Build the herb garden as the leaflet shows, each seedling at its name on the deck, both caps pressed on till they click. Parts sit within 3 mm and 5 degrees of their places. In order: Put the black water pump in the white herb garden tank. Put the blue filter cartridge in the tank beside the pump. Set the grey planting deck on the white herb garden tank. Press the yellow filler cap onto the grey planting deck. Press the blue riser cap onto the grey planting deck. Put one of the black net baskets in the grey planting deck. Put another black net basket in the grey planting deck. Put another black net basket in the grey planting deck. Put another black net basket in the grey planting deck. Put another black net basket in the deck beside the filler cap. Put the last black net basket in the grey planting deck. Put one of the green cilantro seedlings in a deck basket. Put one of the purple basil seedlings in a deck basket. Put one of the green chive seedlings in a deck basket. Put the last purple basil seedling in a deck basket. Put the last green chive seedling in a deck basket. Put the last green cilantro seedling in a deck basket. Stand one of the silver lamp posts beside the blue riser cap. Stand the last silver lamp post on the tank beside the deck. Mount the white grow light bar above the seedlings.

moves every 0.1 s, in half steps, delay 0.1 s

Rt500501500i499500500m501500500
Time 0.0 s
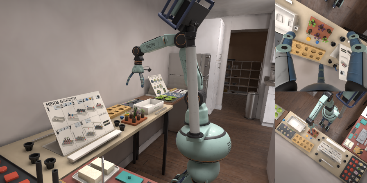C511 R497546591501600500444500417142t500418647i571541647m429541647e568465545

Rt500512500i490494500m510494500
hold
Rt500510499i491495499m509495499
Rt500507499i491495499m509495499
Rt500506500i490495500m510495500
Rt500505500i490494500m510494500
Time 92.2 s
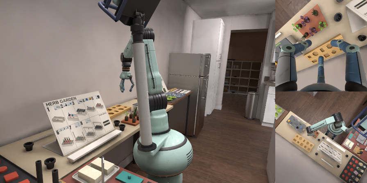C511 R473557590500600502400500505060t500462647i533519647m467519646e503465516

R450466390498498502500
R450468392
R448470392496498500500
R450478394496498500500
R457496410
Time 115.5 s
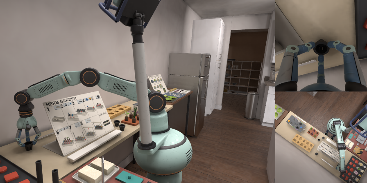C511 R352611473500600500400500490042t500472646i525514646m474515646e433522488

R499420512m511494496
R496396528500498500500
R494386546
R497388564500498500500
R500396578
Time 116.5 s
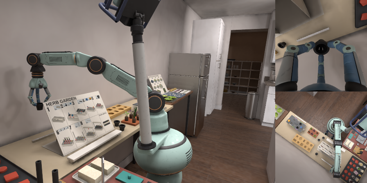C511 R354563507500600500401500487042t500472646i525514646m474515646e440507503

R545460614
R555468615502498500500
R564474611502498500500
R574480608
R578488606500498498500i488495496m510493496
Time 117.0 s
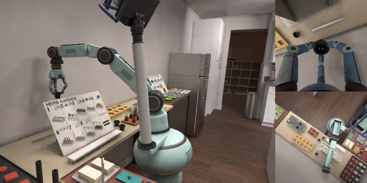C511 R369553538499600500401499486042t500472646i525514646m474515646e452493516

R583494599
R589498597502498498500
R593500589
R598504586
R598508580500498500500
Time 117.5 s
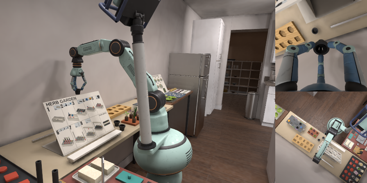C511 R393553565500600500401500484042t500472646i524515646m473514646e468481525

R600510578
R607510574
R611512573502498498500
R611512569i489494496m512494496
R611514567
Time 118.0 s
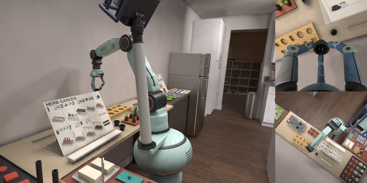C511 R422556585499600499402499482042t500472646i524515646m473514646e483474528

R611516565
R615516563502498498500
R614516559
R616518557
R618518555
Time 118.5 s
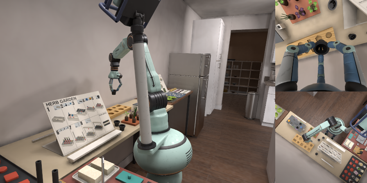C511 R454560602499600500402499481042t500472646i525515646m474515646e494471530

R616518553500498498500
R618520551
R618522551
R617522549502498498500
R617522547
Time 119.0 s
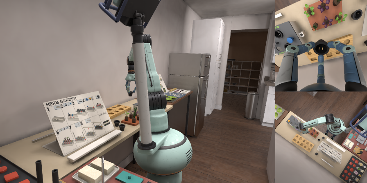C511 R486566616499600499402499480042t500472646i525515646m474515646e502471536

R619526545
R617532545
R592540535
R568544525500498498500
R535528513
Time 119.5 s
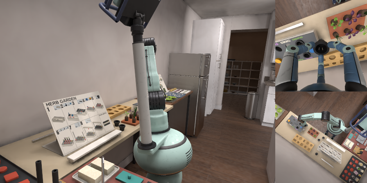C511 R515574627499600499402499479042t500472646i525515646m474515646e511475547

hold
R498500500502500498500
R498500500
hold
hold
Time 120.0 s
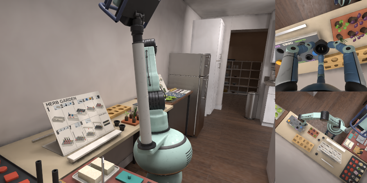C511 R518577628500600500402500478042t500472646i525515646m474515646e512477550

B498497502
B496492507
B493486511
B490480515
B487475519
B485471523
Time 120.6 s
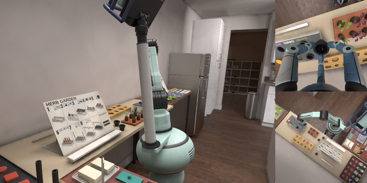C511 R519577631500600500403500475042t500472646i525515646m474515646e516477553

B484468525
B484466526
B483465527
Ri489493496m512495496 B482464529
B483465528
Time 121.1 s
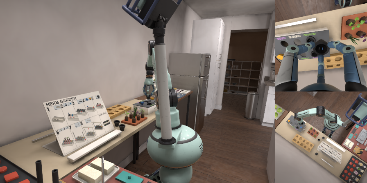C511 R523577642500600500406500466042t500472646i525515646m474515646e527477564

B484467526
B485470523
B487474521
B489478517
B491483513
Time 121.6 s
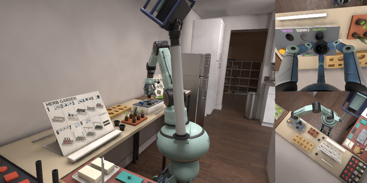C511 R526577654500600500410500457042t500472646i525514646m474515646e537477576

B494488509
B497494505
hold
Ri488494495m511493496
hold
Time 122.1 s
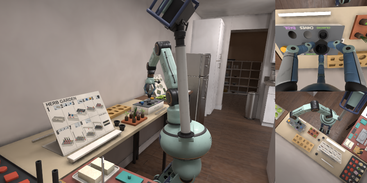C511 R527577657500600500411500454042t500472646i525514646m474515646e540477580

hold
R500500504
R492504519
R485510539
R475518560
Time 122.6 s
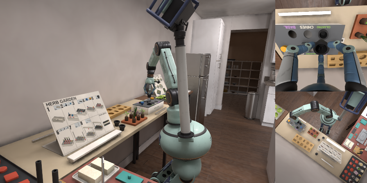C511 R526577659500600500411500454042t500472646i525514646m474515646e540478581

R468524574
R470528576
R475532570502498500500
R482534551
R490532531
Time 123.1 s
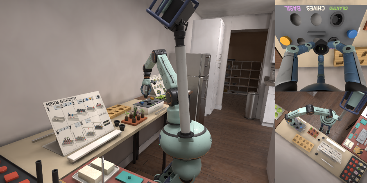C511 R519583678500600499411500454042t500472646i525514646m474515646e536492598

R497520516
hold
hold
hold
hold
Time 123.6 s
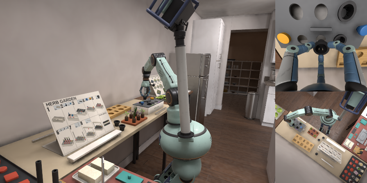C511 R518588682500600500411500454042t500472646i525514646m474515646e535497602

R502524500498500502500
R506548498
R506556500
R502548500
R500530498
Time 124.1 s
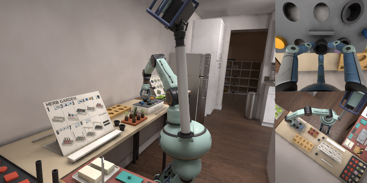C511 R518596682499600499411499454042t500472646i525514646m474515646e535500604

hold
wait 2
Rt500507498i491496497m509495497
Rt500502499i497499499m503498499
Rt500499500i501500500m499501500
Rt500497500i503501500m497502500
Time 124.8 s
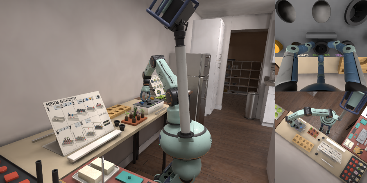C511 R518600682499600499411499454043t500472646i525515646m473515646e535501605

Rt500495500i504502500m496502500
Rt500492500i506503500m495503500
Rt500494500i504502500m498502500
Rt500497500
hold
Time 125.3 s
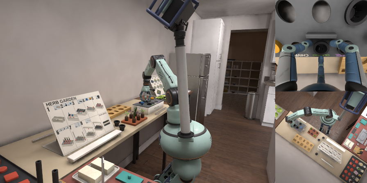C511 R518600682499600499411499454057t500463647i531518646m468518646e535501605

hold
R500490500t500499500i502501500m499501500
R496476498
R475460480500494500500
R451454458500488500500m499500500
R427464436500486500500
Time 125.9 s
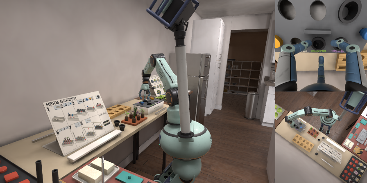C511 R515594679499600499413499451060t500462647i533519646m468519646e535499602

R412482421500484500500
R406494417498484500500
R404498416498486500500
R406502417500486500500
R406504415500486502500
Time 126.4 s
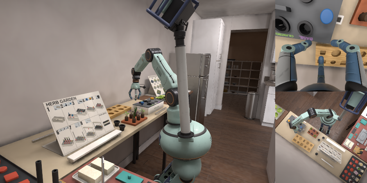C511 R491590657500600500421500439060t500462647i533519646m467519646e525489589

R404506412498486502500
R406506415498486500500
R406506415498486500500
R406506415500486500500
R404506412500486502500
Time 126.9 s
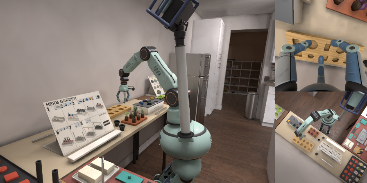C511 R465592634500600500430500429060t500462647i533519646m467519646e515487577

R406506415500486502500
R406506413500486502500
R408508415498486500500
R406508413498486500500
R407508411500486502500
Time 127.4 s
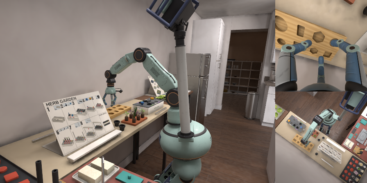C511 R439594610501600500440500420060t500462647i533519646m467519646e504490568

R408506413500486502500
R410506413498486502500
R410508415498488502500
R410510415500488500500
R412514413500486500500
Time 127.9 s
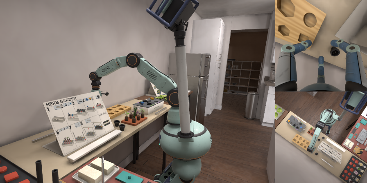C511 R414595586500600500450500413060t500462647i533519646m467519646e491499559

R420520420500486502500
R442528441500490502500
R465532465500492502500
R483520485
R494508496
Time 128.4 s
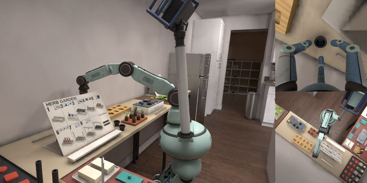C511 R398602570500600500459500409060t500462647i533519646m467519646e479514552

hold
hold
hold
R500520504
R499540508
R500548506
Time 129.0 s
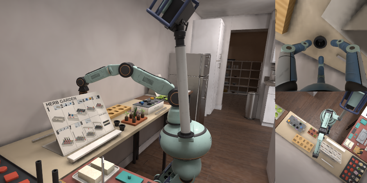C511 R397605570500600500459500409060t500462647i533519646m467519646e478515552

R498542502
R500526500
R500508500
hold
hold
Rt500505500i496498500m504498500
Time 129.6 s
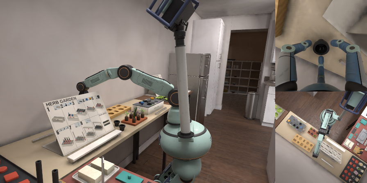C511 R397613571500600500459500409060t500462647i533519646m467519646e477520552

hold
Rt500505500i496498500m504498500
Rt500505500i496498500m504498500
Rt500505500i496498500m504498500
Rt500505500i496498500m504498500
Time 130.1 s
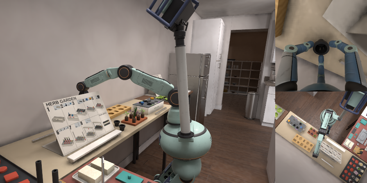C511 R397613571500600500459500409048t500470647i528516646m472516646e477519552

Rt500501500i501500500m504498500
Rt500501500i499499500m500499500
Rt500505498i494496498m505497498
Rt500509497i489493496m509494496
Rt500511496i487492495m512493495
hold
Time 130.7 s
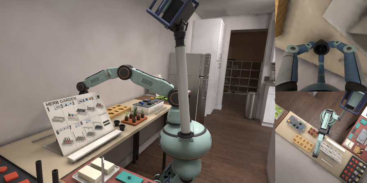C511 R397613571500600500459500409042t500472646i526516646m475514646e477519552

R500496500m511494496
R500488500
R510472507500504500500
R529450520500512500500
R553440536500520500500
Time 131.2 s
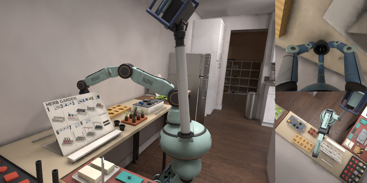C511 R399608572500600500457500410042t500472646i526516646m475515646e478517552

R578442554498524498500
R593452563498526498500
R599458568500526498500
R601464570500526498500
R601468570500528498500
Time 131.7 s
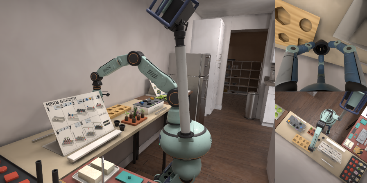C511 R422594587499600500437499422042t500473646i526516646m475515646e493496557

R603472570500530498500
R603472570500530498500
R603474570500530498500
R603476572500530498500
R603478574500530498500
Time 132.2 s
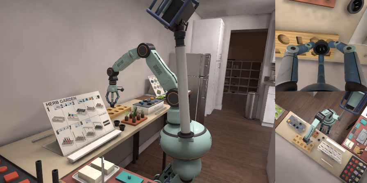C511 R450587607499600500418499443042t500473646i526516646m475515646e510482562

R601480572500532498500
R603480574500534498500
R601482572500532498500
R603484572500534498500
R601484574500534498500
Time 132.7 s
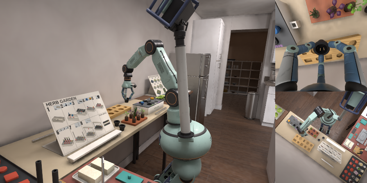C511 R478581626499600499405499470042t500473646i526516646m475515646e523476566

R602486576500536498500
R600490576502538498500
R601492574502538498500
R601494574500538498500
R602500578500540498500
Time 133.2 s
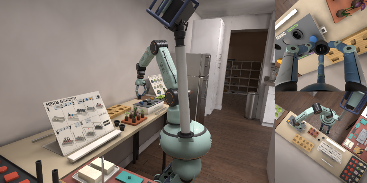C511 R506578646499600500400499505042t500473646i526516646m475515646e533475573

R602506580500542498500
R595516573500540498500
R589526569502540498500
R572534558502538498500
R545542538502532498500
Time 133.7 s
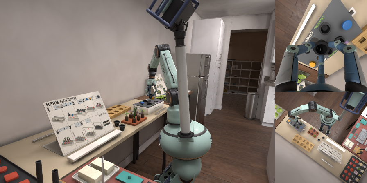C511 R532582667500600499410500543042t500472646i526516646m475515646e541482587

R523536518502520500500
R508518507500508500500
hold
hold
hold
hold
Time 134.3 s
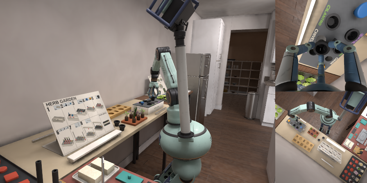C511 R537588670500600499416500554042t500473646i526516646m475515646e543486593

R500524496
R500550494
R500558498
R500552500
R500532500
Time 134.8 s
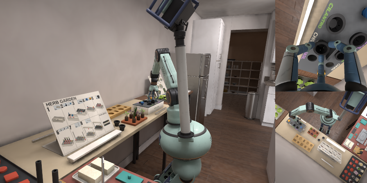C511 R537598670500600499416500554042t500473646i526516646m475515646e543489596

hold
hold
Rt500507498i491493497m508496498
Rt500502499i497498499m503498499
Rt500499500i501501500m499500500
Rt500497500i503502500m497501500
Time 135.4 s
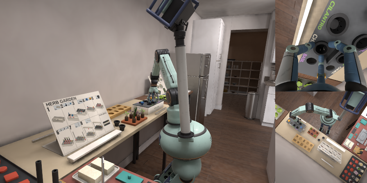C511 R537600670500600499416500554043t500472646i527516646m475515646e542490597

Rt500495500i504502500m496503500
Rt500492500i506503500m494503500
Rt500493500
Ri504502500
Rt500499500i503501500
